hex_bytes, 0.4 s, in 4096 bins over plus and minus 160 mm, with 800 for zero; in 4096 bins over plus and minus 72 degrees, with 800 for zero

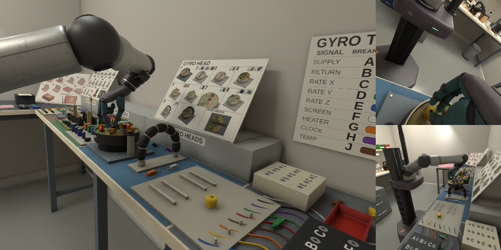R -253 166 713, 0 100 -1, -88 0 -47, 8, tips 15 38 124, 25 62 128, 6 59 127, -9 40 66, -21 39 60. Base. Camera 1081, 1 21 98, 100 -7 0

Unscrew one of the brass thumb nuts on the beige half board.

8078097CB800800800F3E8008008007E77AE7E58007EB7F1800800800800800800800800800
